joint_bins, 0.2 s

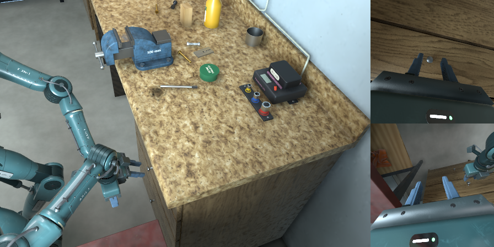R joints 75 51 -82 103 80 -89 45, 457 -232 278, 0 0 -100, -13 99 0, 51. L joints 58 -5 -115 55 12 -63 113, 559 -21 73, 78 11 -62, -13 99 1, 45. Torso joints 311. Base. Camera 529 -740 1180, 19 63 -75, 97 -23 5

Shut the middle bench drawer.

128 128 128 128 128 128 128 117 134 144 125 176 124 99 138 103 128 128 128 128
